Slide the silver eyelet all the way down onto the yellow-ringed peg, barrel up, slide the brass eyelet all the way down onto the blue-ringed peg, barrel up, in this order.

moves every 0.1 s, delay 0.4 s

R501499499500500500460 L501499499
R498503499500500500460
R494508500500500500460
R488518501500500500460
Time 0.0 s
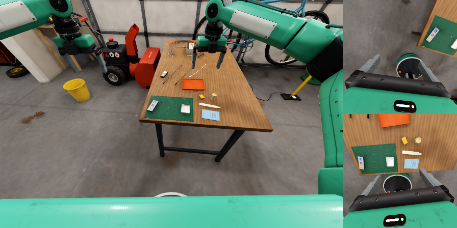C549 R539576389500600500600500501110e602534321 L412569366501600500600499501110e360527290

R482528503500500500460 L500499499
R477537503500500500472
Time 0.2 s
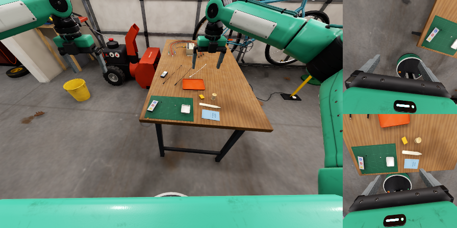C549 R539576389500600500600500501097e602534321 L412569366501600500600499502110e360527290

R473541504e479518512
R473542504
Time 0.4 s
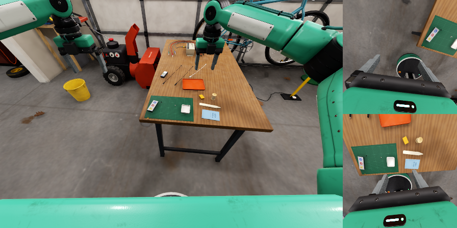C549 R537578389500600500600500501059e602535322 L412569366501600500600499501110e360527290

R472542503
R473542503
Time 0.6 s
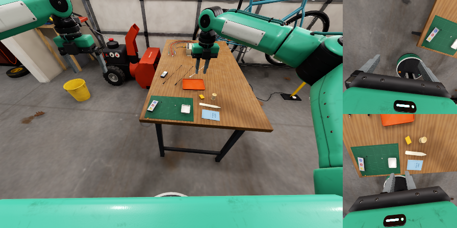C549 R533585390500600500600500501021e599538323 L412569366501600500600499501110e360527290

R473542504
R473542504e472523509
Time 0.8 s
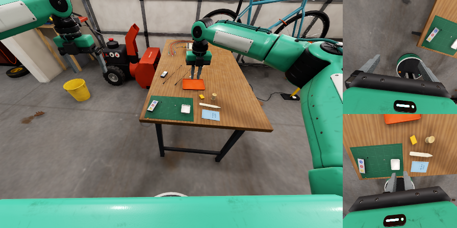C549 R527594391500600500600500501020e596541325 L412570366501600500600499501110e360527290

R473543504e470522508
R475542504e472522506
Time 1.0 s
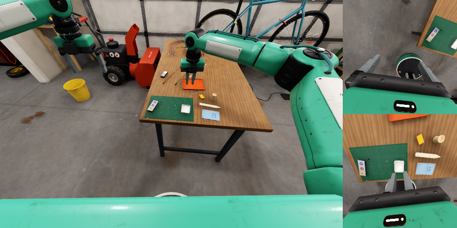C549 R521603392500600500600500501020e591546328 L412569366501600500600499501110e360527290

R479541503
R487534501
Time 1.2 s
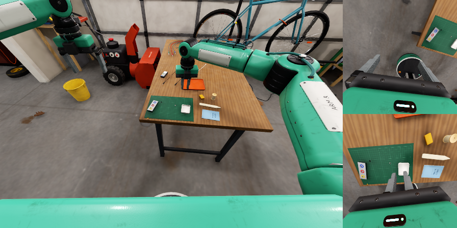C549 R515612393500600500600500501020e586551330 L412569366501600500600499501110e360527290

R494525500
R499514500
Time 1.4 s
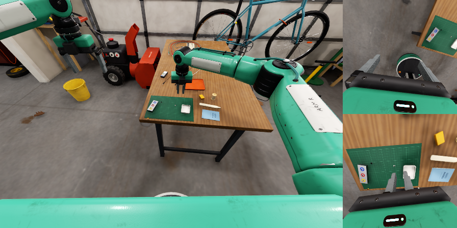C549 R510621394500600500600500501020e580555331 L412570366501600500600499501110e360527290

R500508499
R501504499
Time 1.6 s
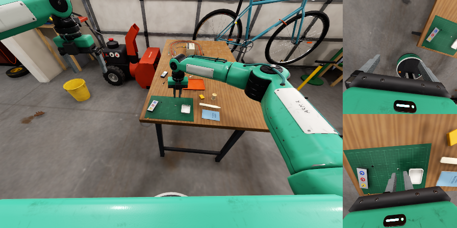C549 R506630395500600500600500501020e575560332 L412570366501600500600499501110e361527290

hold
hold
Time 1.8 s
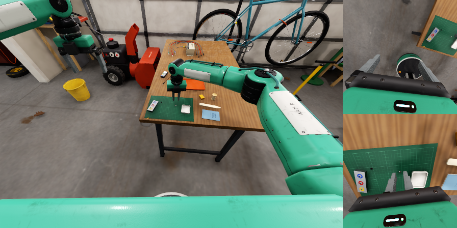C549 R505635395500600500600500501020e573563332 L412570366501600500600499501110e360527290

hold
hold
